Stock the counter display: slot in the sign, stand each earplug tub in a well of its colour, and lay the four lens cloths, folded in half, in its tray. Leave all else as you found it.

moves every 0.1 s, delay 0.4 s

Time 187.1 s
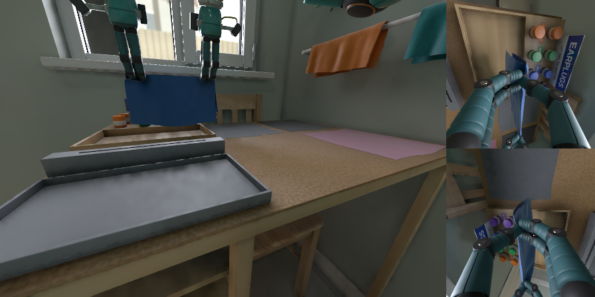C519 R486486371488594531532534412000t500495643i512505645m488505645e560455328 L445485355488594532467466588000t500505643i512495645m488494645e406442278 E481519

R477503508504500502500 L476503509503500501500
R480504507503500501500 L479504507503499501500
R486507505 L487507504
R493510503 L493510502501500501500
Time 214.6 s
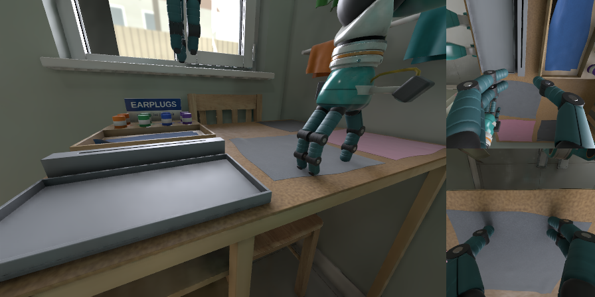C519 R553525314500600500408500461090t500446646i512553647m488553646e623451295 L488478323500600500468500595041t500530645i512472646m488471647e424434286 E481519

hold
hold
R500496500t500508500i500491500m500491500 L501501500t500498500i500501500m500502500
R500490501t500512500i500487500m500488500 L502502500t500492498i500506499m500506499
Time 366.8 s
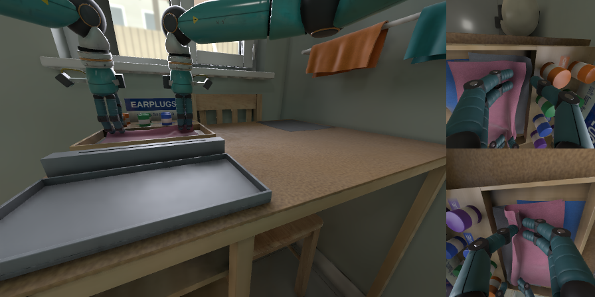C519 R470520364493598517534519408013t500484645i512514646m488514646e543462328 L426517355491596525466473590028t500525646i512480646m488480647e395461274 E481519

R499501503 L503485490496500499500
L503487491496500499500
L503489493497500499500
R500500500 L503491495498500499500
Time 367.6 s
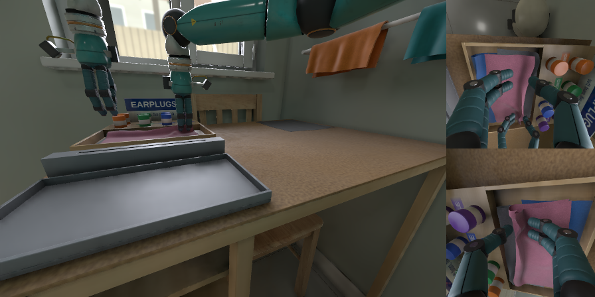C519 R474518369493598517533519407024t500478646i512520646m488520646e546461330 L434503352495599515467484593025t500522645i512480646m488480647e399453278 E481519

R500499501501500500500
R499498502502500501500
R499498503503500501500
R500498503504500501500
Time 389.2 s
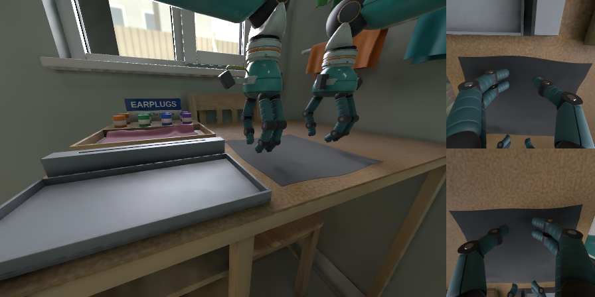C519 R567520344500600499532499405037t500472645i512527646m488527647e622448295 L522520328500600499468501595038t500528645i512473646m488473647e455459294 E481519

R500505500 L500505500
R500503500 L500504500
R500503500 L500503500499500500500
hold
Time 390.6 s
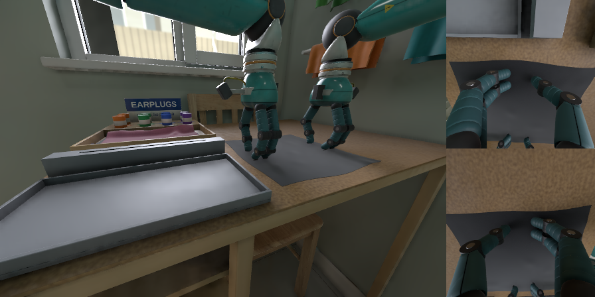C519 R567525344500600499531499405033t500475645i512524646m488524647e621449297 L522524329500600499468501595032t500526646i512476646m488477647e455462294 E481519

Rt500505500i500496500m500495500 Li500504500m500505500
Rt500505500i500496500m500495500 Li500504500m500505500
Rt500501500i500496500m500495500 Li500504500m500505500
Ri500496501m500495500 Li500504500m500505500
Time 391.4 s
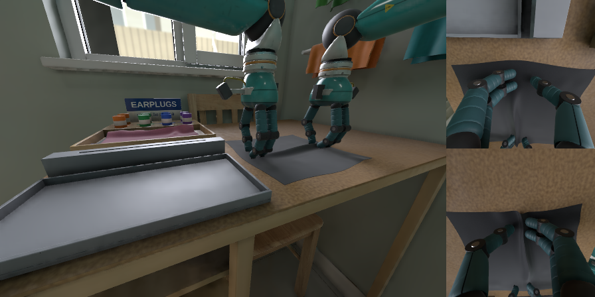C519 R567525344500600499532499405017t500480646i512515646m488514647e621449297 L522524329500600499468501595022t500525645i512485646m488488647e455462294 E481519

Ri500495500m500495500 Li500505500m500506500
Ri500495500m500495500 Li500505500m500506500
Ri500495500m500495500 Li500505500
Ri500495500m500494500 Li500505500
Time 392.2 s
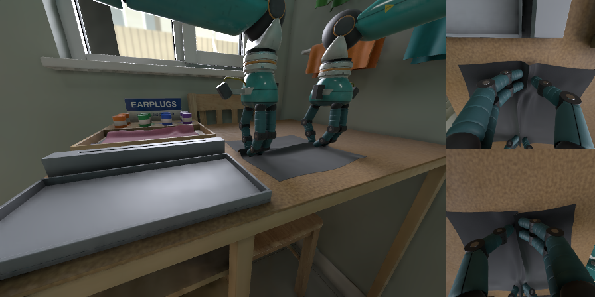C519 R567525344500600499532499405007t500480646i512504647m488504647e621449297 L522524329500600499468501595012t500526645i512496647m488498647e455462294 E481519

hold
Lt500496499i500502500
hold
Li500502499
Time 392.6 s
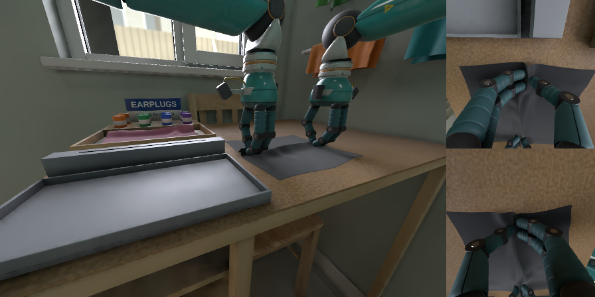C519 R567525344500600499532499405001t500483645i512501645m488501646e621449297 L522524329500600499468501595003t500521644i512500645m488503645e455462294 E481519

Lt500496499
hold
Li500501500
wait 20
Rt500511496i500493497m500492496 Lt500492498i500505498m500505498
Rt500517492i500488494m500487493 Lt500485495i500510495m500510495
Rt500518492 Lt500485494
Lt500485494i500510495
hold
hold
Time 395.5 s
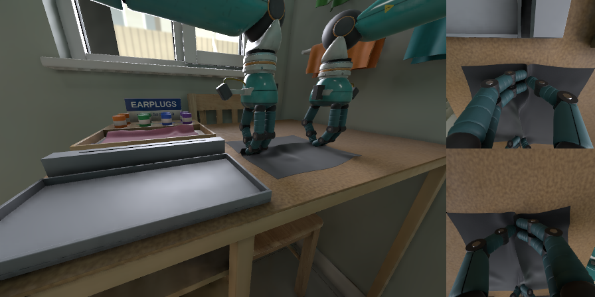C519 R567525344500600499532499405000t500484645i512501645m488501646e621449297 L522524329500600499468501595000t500518644i512502644m488504644e455462294 E481519

hold
R501498500 L500498499
R501493500 L500493499
R500487500 L500487500500500500500m500510494
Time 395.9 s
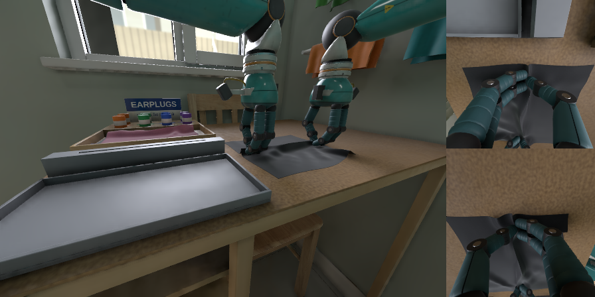C519 R567525344500600499532498405000t500486644i512499645m488500645e621449297 L522524329500600499469501595000t500517644i512503644m488504644e455462294 E481519

R500482500 L500483500
R500479500 L500480500
R500477500 L500477501501500500500t500486494
R500476500501500500500 L500476501
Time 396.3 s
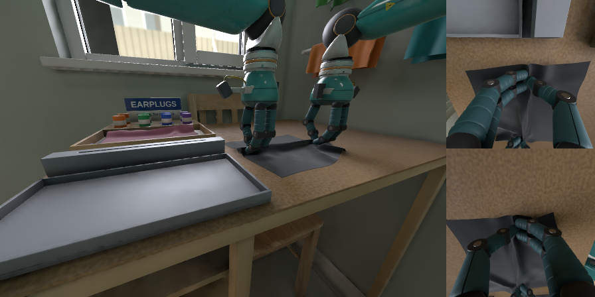C519 R567524343500600498532498405000t500487644i512499645m488500645e621449297 L522524328500600498469502595000t500516644i512503644m488504645e455461294 E481519

R499476500 L500477500
R498477500 L500477500
R498476500 L499477500
R497477500e498493500 L497477500
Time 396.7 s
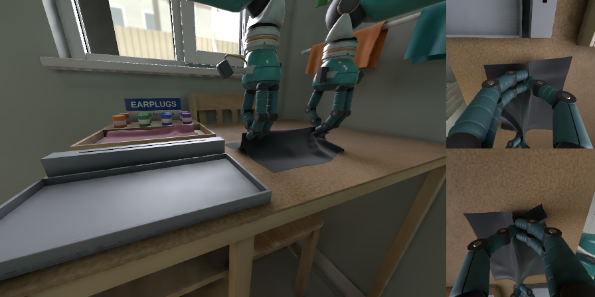C519 R567515343500600498532498405000t500487644i512499645m488499644e622447295 L522514329500600499469501595000t500516644i512503644m488504644e455456293 E481519

R496476500 L496476500
R496476500 L495476500
R496478500 L495477501
R494478500 L494477500
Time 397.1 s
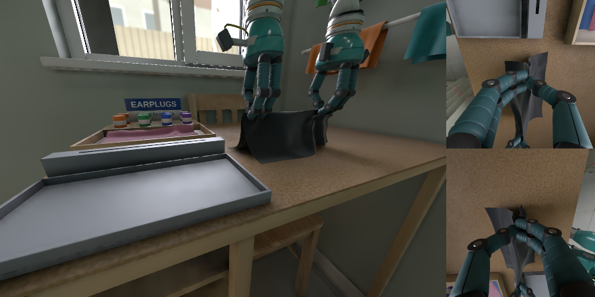C519 R566504344500600500532499405000t500487644i512499645m488499644e622445295 L522504329500600500469500595000t500516644i512503644m488504644e455450293 E481519

R491478500 L492479499
R486482498 L486483498
R481488497 L481488497
R478494496 L478493496
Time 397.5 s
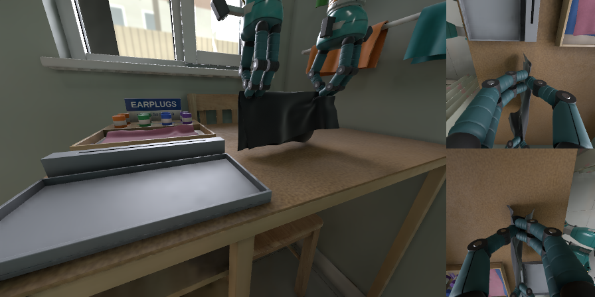C519 R565494344500600499532499405000t500487644i512499645m488499644e620443296 L520493329500600500469500595000t500516644i512503644m488504644e454445292 E481519

R477497495 L477498495
R477499495500500501500 L477500494
R476500495 L477500494
R476501495 L477500494500499501500
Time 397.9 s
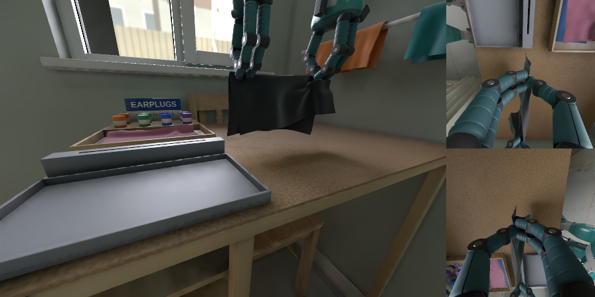C519 R559486343500600500532499405000t500487644i512499645m488499644e616443300 L514486328500600500469500595000t500516644i512503644m488504644e449441291 E481519

R477500495 L476501495
R477500495 L476501495
R476500495 L477500495
R476500495 L477500494
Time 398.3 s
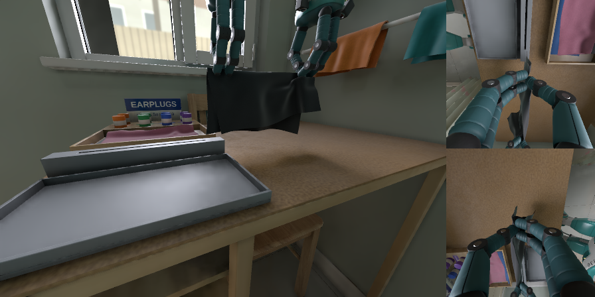C519 R550485341500600500532500405000t500487644i512499645m488499644e611443306 L505485326500600500469500595000t500516644i512503644m488504644e438441291 E481519

R477500495500499500500e483498511 L477500494
R477500495e483496510 L477500495
R477500495 L477500495
R477501495 L477500494
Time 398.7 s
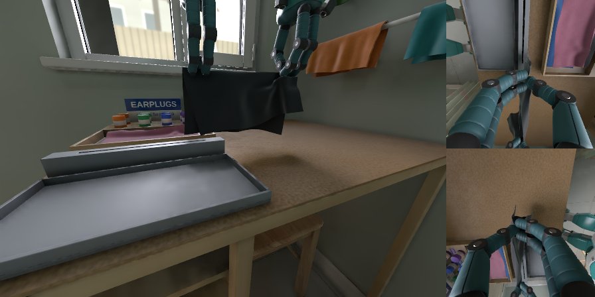C519 R538485339500600500532500405000t500487644i512499645m488499644e604444312 L493485324500600500468500595000t500516644i512503644m488504644e428441289 E481519

R476501495 L476501494499499500500
R476500495 L476500495i500510495
R477500495 L477500495
R477500495 L477500494
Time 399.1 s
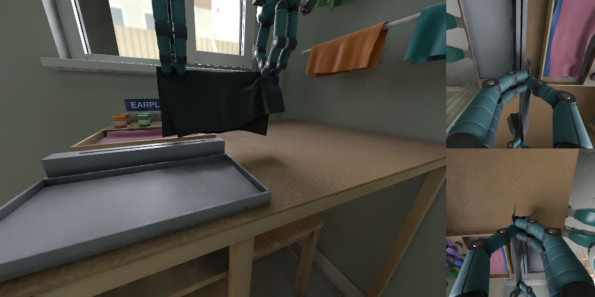C519 R529486337500600500533500405000t500487644i512499645m488499644e597443317 L484485322500600500468500595000t500516644i512503644m488504644e418442286 E481519

R477500495 L477500494e480498487
R476500495 L477500495
R476500495 L477500495
R477500495 L477501495
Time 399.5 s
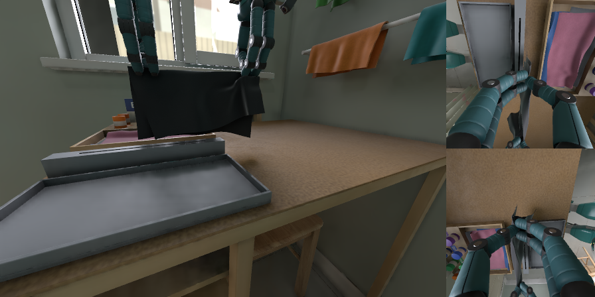C519 R512488333500600500534500406000t500487644i512499645m488499644e584445320 L468487316500600499465500594000t500516644i512504644m488504644e405445278 E481519

R477500495 L477501494
R478500495500499501500 L477500494
R479500495 L479500495
R482500496 L482500496500499500500
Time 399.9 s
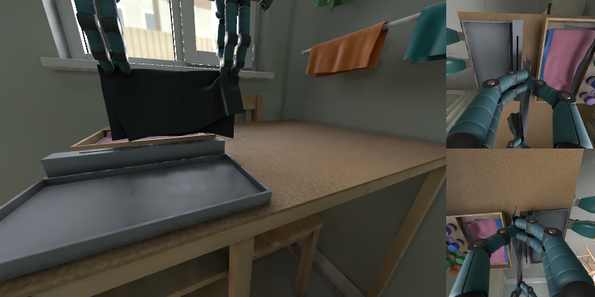C519 R506486333500600500533500405000t500487644i512499645m488499644e578443325 L462485318500600500467500594000t500516644i512504645m488504644e400442277 E481519

R485500497 L485500497
R489500498 L490500498
R493500498 L493500498
R497500499e498496499 L496500499
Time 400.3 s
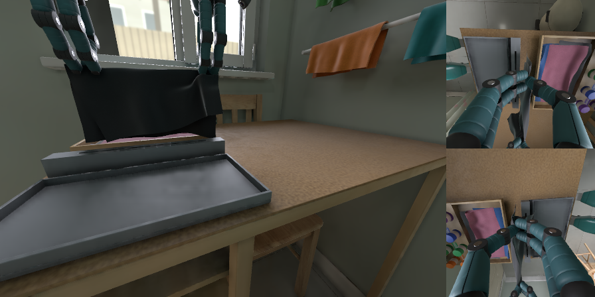C519 R496486331500600500533500406000t500487644i512499645m488499644e569443327 L452485315500600500467500594000t500516644i512504645m488504644e393443271 E481519

R499500500
hold
hold
hold
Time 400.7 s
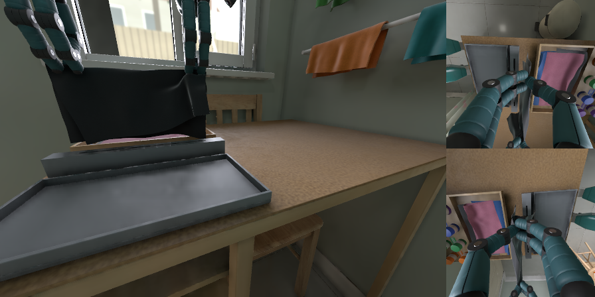C519 R491486330500600500533500406000t500487644i512499645m488499644e564443327 L447485314500600500466500594000t500516644i512504645m488504644e390444268 E481519

hold
hold
hold
hold
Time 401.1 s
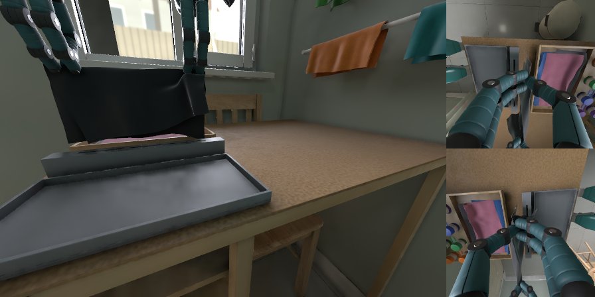C519 R491486330499600500533500406000t500487644i512499645m488499644e564442327 L446485314500600500466500594000t500516644i512504645m488504644e389444268 E481519

hold
hold
R499502501 L499502501
R499505503 L499505502
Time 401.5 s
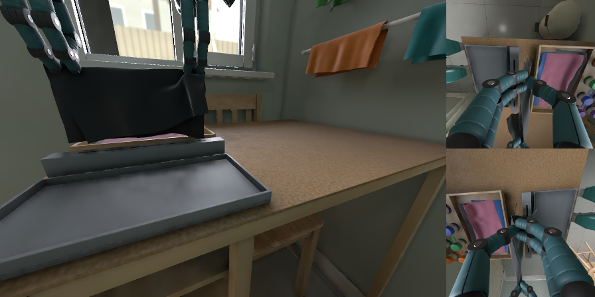C519 R491486330499600500533500406000t500487644i512499645m488499644e564442327 L447485314500600500466500594000t500516644i512504645m488504644e389444268 E481519

R499508504 L499507504
R498509504 L498509505
R498511504 L498511504
R498513504 L498513504501500500500
R499514503501500500500 L499514503502500501500
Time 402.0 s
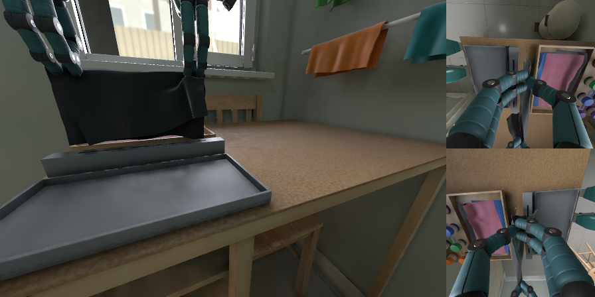C519 R491487331499600500533500406000t500487644i512499645m488499644e564442327 L446487315500600500466500594000t500516644i512504645m488504644e389444268 E481519

R499514502502500501500 L499514502502500501500
R499513503502500501500 L499513503502500501500
R498512506502500501500 L498512505502500501500
R497508509502500500500 L497508509502500500500
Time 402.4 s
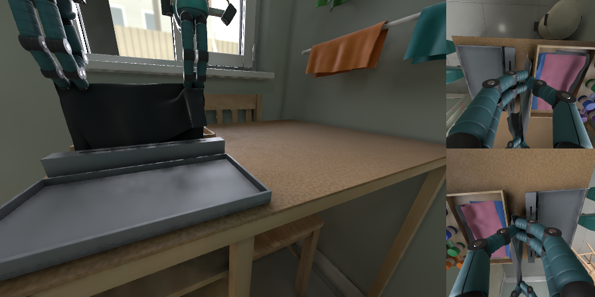C519 R490492333500600500533500406000t500487644i512499645m488499644e563445328 L446492317500600500466500594000t500516644i512504645m488504644e389447268 E481519

R496505512 L495505512
R495503513501500501500 L495504513501500500500
R495504513501500501500 L495504513501500501500
R495504513 L495504513
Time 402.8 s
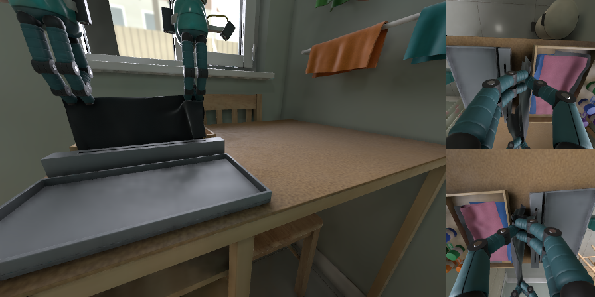C519 R489498335498600503533503406000t500487644i512499645m488499644e564448328 L445497319498600503466496594000t500516644i512504645m488504644e388449269 E481519

R495505513502500500500 L495505513501500500500
R495506512 L495506512502500500500
R496506512501500501500 L495506512502500501500
R496507512502500501500 L496506512502500501500
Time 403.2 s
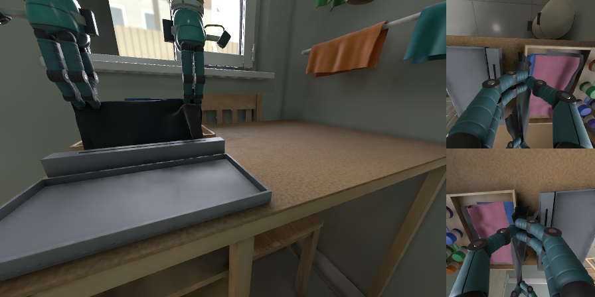C519 R487500341498600504533505406000t500487643i512499645m488499644e562449329 L443499325498600505466495594000t500516644i512504645m488504644e389451270 E481519

R496508511 L496507512502500501500
R495508511502500501500 L495508511502500501500
R496507511502500501500 L495508511502500501500
R496508511502500501500 L496508510502500500500
